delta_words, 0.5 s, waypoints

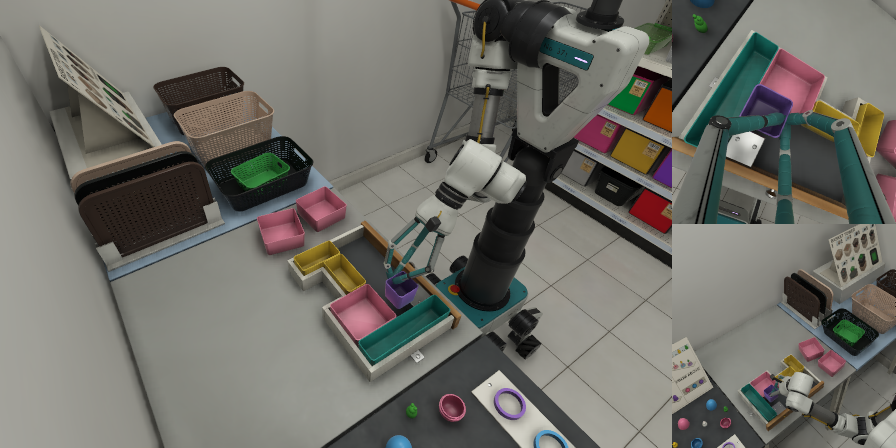R 127 714 552, -47 83 -30, -54 0 84, 0, tips 0 -6 198, 3 4 199, -4 4 199. Base. Camera 829, 0 70 71, 100 0 0

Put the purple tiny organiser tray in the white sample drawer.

R right 2 down 65 near 1 tipnear 1 cw 1 open 59t500532485i462476475m539476474 B500500500
